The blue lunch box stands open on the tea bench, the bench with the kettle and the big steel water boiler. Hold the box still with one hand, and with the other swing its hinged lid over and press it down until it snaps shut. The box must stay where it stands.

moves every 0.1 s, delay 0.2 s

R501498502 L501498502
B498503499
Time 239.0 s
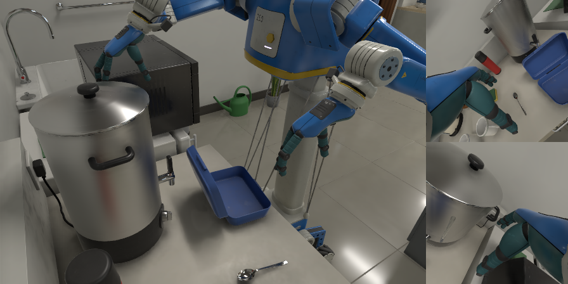C534 R442576435500600500410500456096t515488623i521606624m504606625e454551526 L548594373500600500590500543096t515512623i521394624m504394625e641573416

B492509496
L502499500 B484518492
R505498499 B476527489
B469534486
B464540483
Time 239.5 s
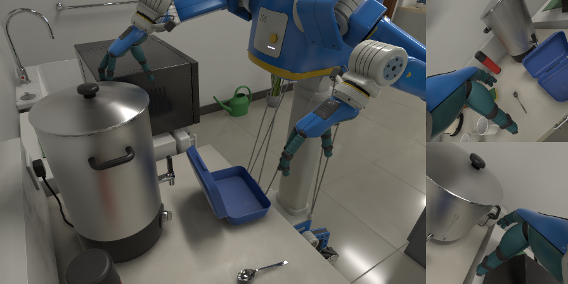C534 R446576436501600500409501458096t515488623i521606624m504606625e459551525 L551594372501600500591499542096t515512623i521394624m504394625e645573413

R506497496 B461544481
B458547480
B459546480
B460545480
B462543482
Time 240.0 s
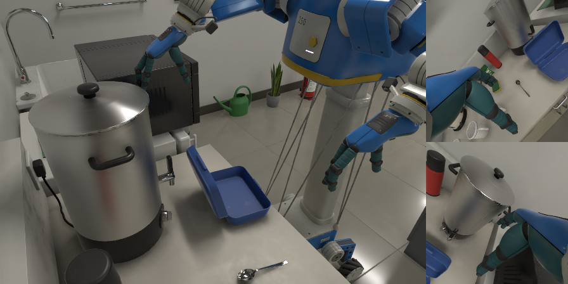C534 R472575430500600500407500464096t515488623i521606624m504606625e488551520 L572594360500600500593500536096t515512623i521394624m504394625e665573396

B466539484
B471532486
B478524489
B486516494
hold
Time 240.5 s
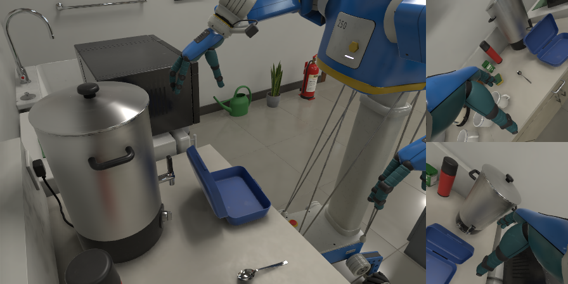C534 R493575425500600501405500470096t515488623i521606624m504606625e515551515 L588595348500600501596500530096t515512623i521394624m504394625e684573378

hold
hold
hold
hold
hold
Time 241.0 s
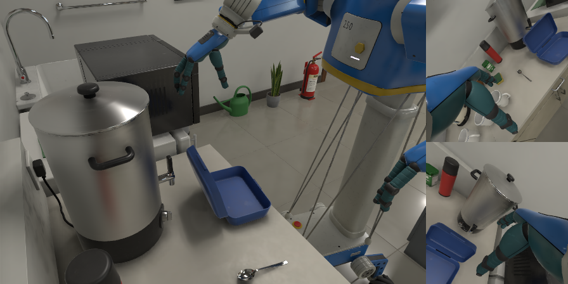C534 R494576425500600500404500471096t515488623i521606624m504606625e520551514 L589594348500600500596500529096t515512623i521394624m504394625e687572375

L503500498
hold
hold
hold
hold
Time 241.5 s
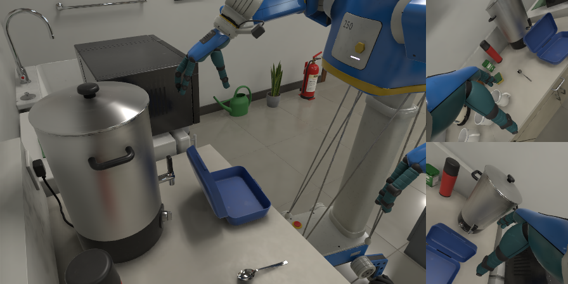C534 R495576424500600500404500471096t515488623i521606624m504606625e520551513 L590594347500600500596500529096t515512623i521394624m504394625e688573375

Rt500497499i500504498m500501499
Rt499490495i500512494m500508496
Rt500482490i500519488m500516490
Rt500481486i500521485m500517488
Rt501486488i500514488m500515488
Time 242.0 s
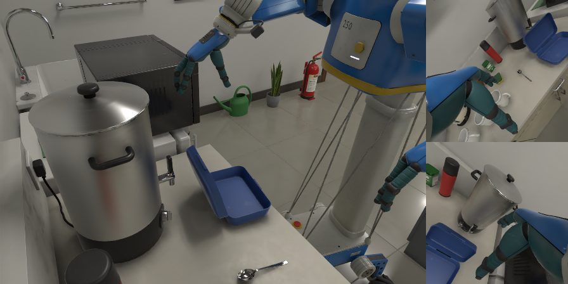C534 R495576425500600500404500471096t514481620i521611622m504611623e520551513 L589594348500600500596500529096t515512623i521394624m504394625e688573375

Rt502492492i500508492m500510492
Rt500497497
hold
R501499502t499503503i500494505m500495504 L500499502t500496501i500504501m500505500
R502504505496500499500t500504505i500495505 L492500507t500489501i500512501m500512500
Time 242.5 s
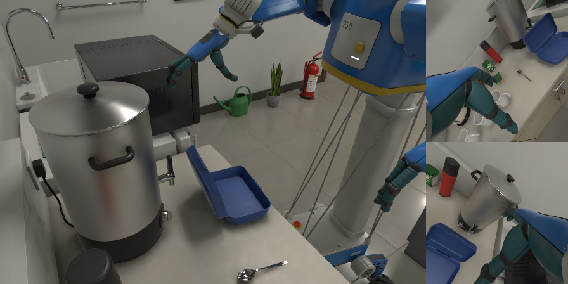C534 R494576425500600500404500471096t516464607i521630607m504630609e520551513 L589594348500600500596500529096t515512623i521394624m504394625e688573375

R504511509492501498500t500504504i500495504m500495504 L482500514t500488501i500513501m500512500
R505520514488502497500t500504503i500496503m500497503 L471501522t500495500i500504500m500505500
R506526517485502497500m500499500 L463503527500499499500t500496500i500502500m500504500
R506529519483501496500t500509504i500492504m500496501 L459504529t500492501i500505500m500503500
R507530518482501496500t500501501i500499500m500499501 L459503528500499500500t500498500i500502500
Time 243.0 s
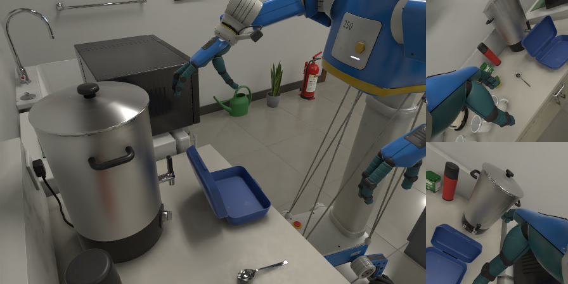C534 R496582428503599487404499473096t515469612i521623613m504624614e521558520 L580596354501600500596499529080t515501624i521406626m504405625e682573371

R508531518482502496500t500505503i500495502m500497502 L461503528500499500500t500491500i500504500m500503500
R509530518483502496500t500512506i500491504m500495502 L461504528500499500500t500502500i500499500m500501500
R510531517483502496500t500498499i500504499m500501500e527531538 L460504527501499500500t500503500m500499500
R509533518483502496500i500507497 L459504527501499499500i500498500m500499500e445512491
R508534519483501496500 L459505528
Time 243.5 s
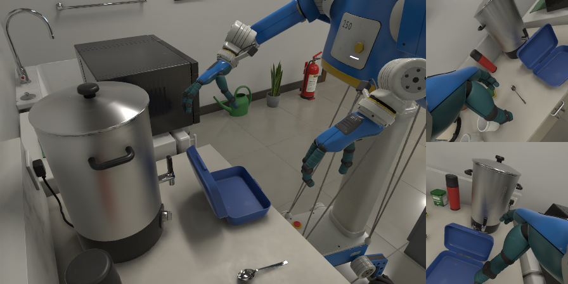C534 R500599436509589455403498476096t515480618i521614617m504619616e531579542 L557599369502600500595498531070t515495625i521410626m504409625e660573357

R508535519482501496500t500496498 L459505528500499500500
R509535518482502496500 L459504527500499500500
R509536518483502496500 L459504527500499500500
R510538518483502497500 L459505526500499499500
R509541517482502497500 L458506525501498499500
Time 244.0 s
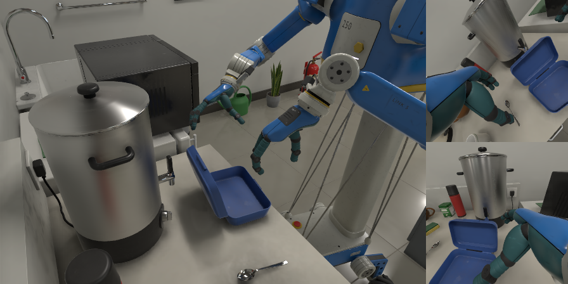C534 R505618444514569429402499479096t515471613i521622613m504623615e550594560 L534602383504600501594496533074t515498625i521409626m504408625e630579356

R509544516482502496500 L457507524
R509546514483502496500 L458507523500499500500
R508543510486501497500 L462507519
R506536504490501498500 L469507514500499500500
R504528500494501499500 L476507508
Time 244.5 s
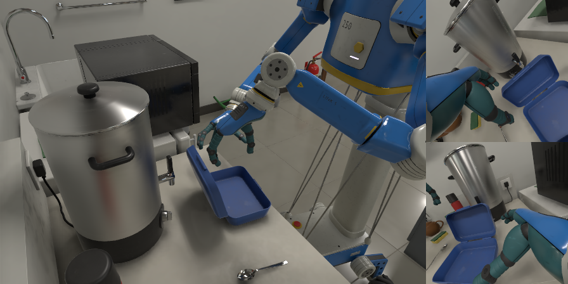C534 R510641452515543411401500483096t515471613i521622613m504623615e569602567 L511606395507600502593493536074t515498625i521409626m504408625e603583365

R504519497 L483505503
R502508497 L492502499
R502501499500500500500
R501498500 L501498500
hold
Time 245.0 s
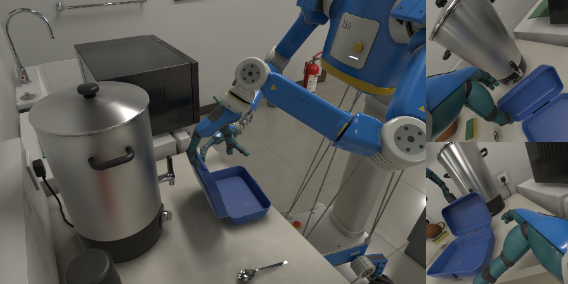C534 R511652451515536408401500484096t515471613i521622613m504623615e569605563 L500610398507600502593493536074t515498625i521409626m504408625e593583371

hold
hold
R501498500 L502498500
R502497500
hold
hold
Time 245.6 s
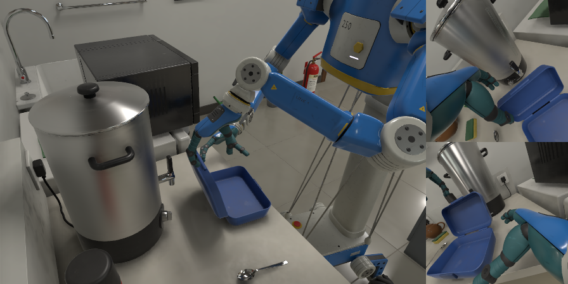C534 R511652451515536408401500484096t515471613i521622613m504623615e569604563 L500610398506600502593493536074t515498625i521409626m504408625e593583371

hold
R501508495 L496504499
R501518489t500501500i500499500 L492511497
R502520484t500503501i500497501m500499500 L490516496501500499500
R504517481t500503502i500497502m500497502 L492519497501500498500
R504512480t500501500i500500501m500499500 L497520499
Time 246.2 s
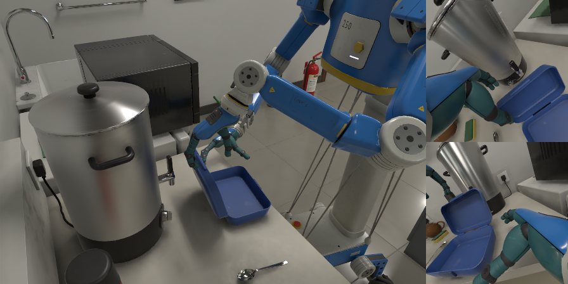C534 R511656449515536408401500484096t515471613i521622613m504623615e569606560 L499612397506600502593493537074t515498625i521409626m504408625e593584372

R504507482t500500501 L502519501500500499500
R504502486t500501500i500499500m500499500 L504517501
R503500491i500498501m500500501 L505515502
R502499495t500503501i500498501 L505512502501500500500
R501499498t500505504i500491507m500491507 L504508502
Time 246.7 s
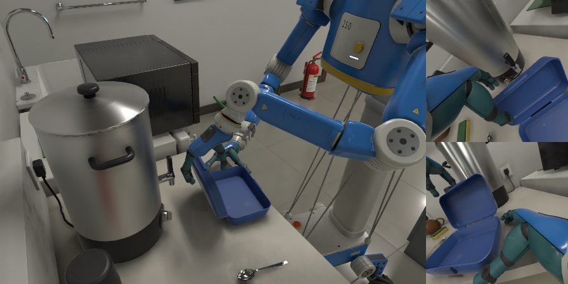C534 R513662439515536408401500484096t515474615i521620615m504621615e569609549 L497623397509600503593490536074t515498625i521409626m504408625e593587374

Rt500511507i500490507m500488508 L503504502500500500500
Rt500507504i500496502m500498500
Rt500501500i500500499m500502498
Rt500498498
Rt500500499i500498501m500499501 L503498501
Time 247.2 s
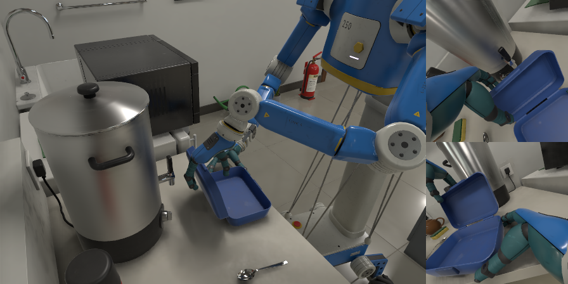C534 R513662438515536408401500484096t515481620i521613620m504612622e569610548 L498628397510599504593490536074t515498625i521409626m504408625e595588375

Rt500502500i500498501 L513497502500499500500
L524496504500498500500
L528498508
L529501510
L527505511499500501500e520506496
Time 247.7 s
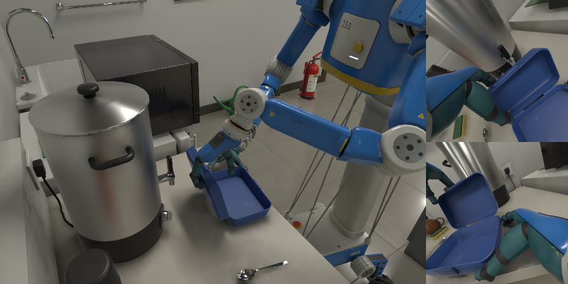C534 R513663438515536408401500484096t515482619i521613620m504614621e569610548 L503627398509599504592490538074t515498625i521408626m504408625e598590374

L525509511498500503500e522507496
L523511510498500506500
Ri500498501 L521512509497500508500
L520514508496500509500
L521516508496500510500
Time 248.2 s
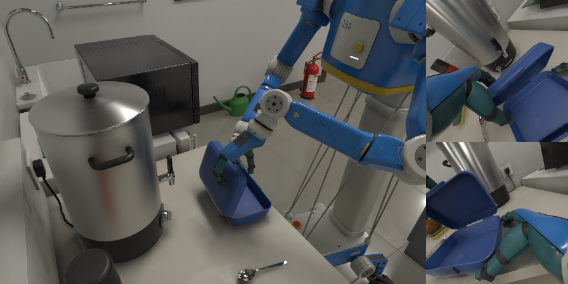C534 R513663438515536408401500484096t515482619i521613620m504614621e569610548 L517631404504600502592495538074t515498625i521408626m504408625e611594372

L520517508495500512500
L518518508494500514500
Rm500499501 L516516508495500513500
L515515507496500511500
Rt500501501m500499500 L511515505
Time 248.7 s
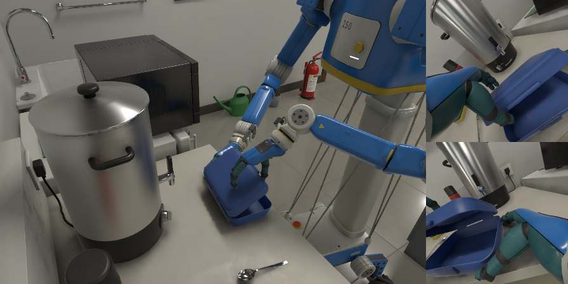C534 R513662438515536408401500484096t515482619i521613620m504614621e569610548 L526640407483598493591518538075t515498625i521408626m504408625e628600375

L509514505499500500500e506502503
L516505512501500495500e503500501
Rt501502501i500498501 L524496519503500493500e506501502
Rm500499501 L523497521503500492500t500497500i500502500m500501500
L516503517503500493500t500501500i500499500m499500500
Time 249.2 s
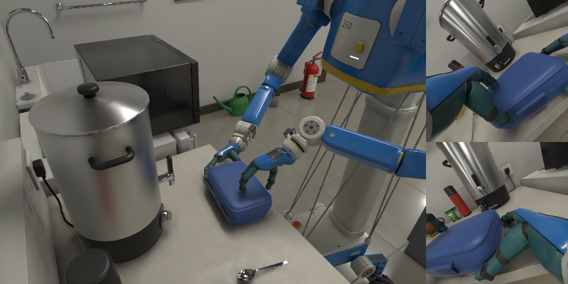C534 R513662438515536408401500484096t515482619i521613620m504613621e569610548 L533647411477597490589526537075t515498625i521408626m504408625e637603378

Rt500502501i500497501 L509509510502500495500t500497500i500501500m500501500
L504512504501500497500t500501500i500499500m500499500
Ri501497501 L503512502
L503512501
Lm502503502
